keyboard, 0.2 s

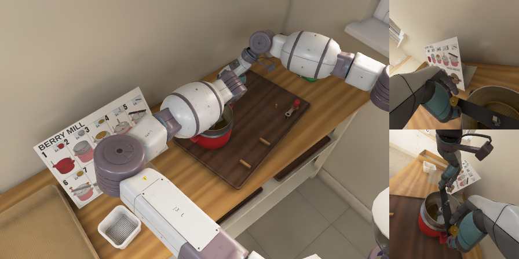R 122 967 842, 1 100 -1, -97 1 -23, 31, tips 21 32 153, 34 83 155, 9 84 155. L -21 967 689, 0 100 0, 100 0 7, 31, tips 22 -32 154, 34 -83 154, 9 -83 155. Base. Camera 1146, -2 82 57, 100 2 0

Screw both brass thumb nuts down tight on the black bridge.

R> f1 w1 x11 thumb 0 4 0 index 0 -4 0 middle -1 -4 0 L> x10 thumb 0 -4 0 index 0 4 1 middle 0 4 0
